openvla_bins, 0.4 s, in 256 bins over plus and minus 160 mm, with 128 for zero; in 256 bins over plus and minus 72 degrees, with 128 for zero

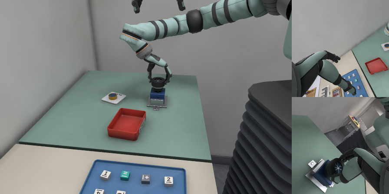R 50 -66 821, 1 88 48, 99 6 -12, 46, tips 13 9 105, 18 68 106, 4 68 105. L 30 -196 450, 1 87 49, 99 -7 11, 81, tips 13 10 103, 18 -89 104, 3 -90 105. Base. Camera 448, 0 -87 -49

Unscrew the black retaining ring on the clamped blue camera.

127 130 129 128 130 129 156 128 107 132 128 141 130 128 135 129 128 128 128 128 128 128 255 128 128 128 128 128 128 128 128 128 128 128 128
